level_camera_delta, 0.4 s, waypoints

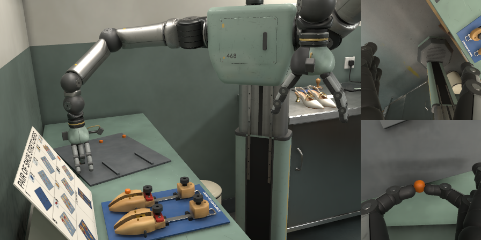R -404 532 1261, 2 100 -3, 38 -4 -93, 12, tips 0 -17 129, 23 83 142, 0 12 131, -23 89 140. L 287 222 782, 0 100 0, -89 0 45, 126, tips 0 76 145, 23 -74 147, 0 -74 147, -23 -74 147. Base. Camera 1429, -1 29 96, 100 4 0

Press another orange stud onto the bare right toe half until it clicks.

R540460450500500500488t500505497i500496502m500491495r500498501 L500500500500500500500 B500500500
